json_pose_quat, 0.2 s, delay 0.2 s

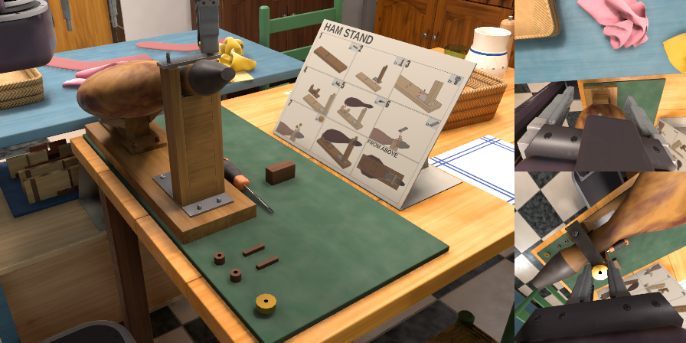R 359 -203 1087, -1 0 -100, 35 94 0, 27. L 325 332 1017, 0 0 -100, 97 -24 0, 94. Base. Camera -22 -930 1310, 47 73 -50, 84 -55 -1
{"right": {"position": [0.359, -0.203, 1.087], "rotation": [0.005, -0.177, -0.984, 0.000], "gripper": 0.027}, "left": {"position": [0.325, 0.332, 1.017], "rotation": [0.001, -0.789, -0.615, 0.002], "gripper": 0.094}, "base": [0.000, 0.000, 0.000]}

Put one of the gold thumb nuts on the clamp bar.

{"right": {"position": [0.358, -0.203, 1.085], "rotation": [0.003, -0.576, -0.817, 0.000], "gripper": 0.000}}
